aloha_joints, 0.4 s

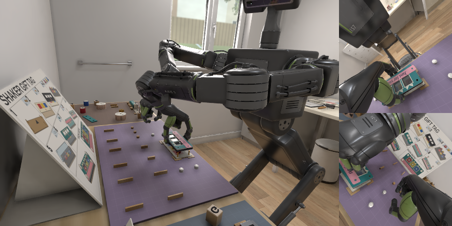R joints 109 53 -121 130 -128 54 -108, 428 -155 55, 0 -1 -100, 94 34 -1, 9, tips 17 30 107, 18 64 108, 6 43 74, -10 40 66, -21 39 60. L joints 87 9 -95 75 122 -99 -113, 390 1 45, 1 -1 -100, 100 -1 1, 55, tips 15 -11 125, 24 -80 125, 6 -81 125, -10 -43 56, -22 -42 51. Torso joints 332. Base. Camera 683 568 345, -40 -86 -31, -91 40 5
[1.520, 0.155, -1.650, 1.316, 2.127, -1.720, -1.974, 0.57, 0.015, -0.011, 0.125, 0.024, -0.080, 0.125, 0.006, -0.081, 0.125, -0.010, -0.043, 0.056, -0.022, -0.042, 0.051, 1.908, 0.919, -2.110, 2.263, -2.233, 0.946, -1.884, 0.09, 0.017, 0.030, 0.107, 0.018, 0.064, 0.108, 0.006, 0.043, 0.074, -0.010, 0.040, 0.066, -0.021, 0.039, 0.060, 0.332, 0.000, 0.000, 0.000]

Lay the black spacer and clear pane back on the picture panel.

[1.513, 0.159, -1.655, 1.328, 2.112, -1.703, -1.960, 0.41, 0.016, -0.031, 0.123, 0.024, -0.070, 0.124, 0.006, -0.073, 0.124, -0.011, -0.042, 0.056, -0.021, -0.041, 0.052, 1.908, 0.919, -2.110, 2.264, -2.233, 0.946, -1.884, 0.09, 0.017, 0.030, 0.107, 0.018, 0.064, 0.108, 0.006, 0.044, 0.074, -0.010, 0.040, 0.066, -0.021, 0.039, 0.059, 0.332, 0.000, 0.000, 0.000]
